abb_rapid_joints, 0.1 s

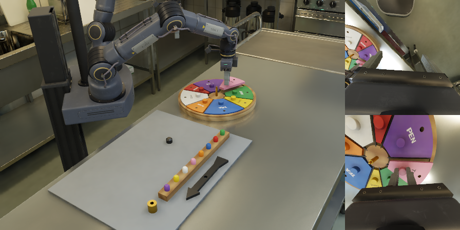R joints 0 56 13 67 -34 65 49, 599 -147 911, 0 0 -100, 41 91 0, 20. L joints -28 19 -5 100 -18 70 30, 413 114 1078, 0 0 -100, 0 100 0, 110. Torso joints 538. Base. Camera 147 -1597 1666, 11 85 -52, 98 -17 -6
T_ROB_R: MoveAbsJ [-0.2,55.9,13.3,67.2,-34.5,65.2,49.0], vmax, fine, tool0;
T_ROB_R: g_MoveTo 20.3;
T_ROB_L: MoveAbsJ [-28.2,19.0,-5.4,99.6,-17.8,70.4,30.4], vmax, fine, tool0;
T_ROB_L: g_MoveTo 110.0;
Set_torso [537.5];
Set_base [0.0,0.0,0.0];

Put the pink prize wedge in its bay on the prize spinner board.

T_ROB_R: MoveAbsJ [-0.2,56.0,13.3,67.3,-34.6,65.0,48.6], vmax, fine, tool0;
T_ROB_R: g_MoveTo 0.3;
Set_base [-0.1,0.1,0.0];
